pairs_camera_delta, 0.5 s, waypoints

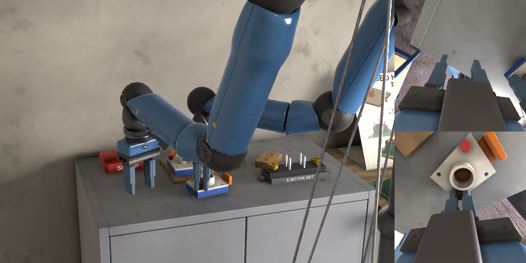R 11 137 1676, 0 94 34, 100 3 -8, 13. L -142 132 1594, 0 94 34, 74 -23 64, 49. Base. Camera 1639, 0 -94 -34

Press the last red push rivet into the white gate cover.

R: position x=+0 y=+4 z=+2 rotation rx=+0.1 ry=+0.0 rz=-0.1 grip=-13 | L: position x=+0 y=+0 z=+1 | base forward=+0 left=+0 turn_left=+0.0
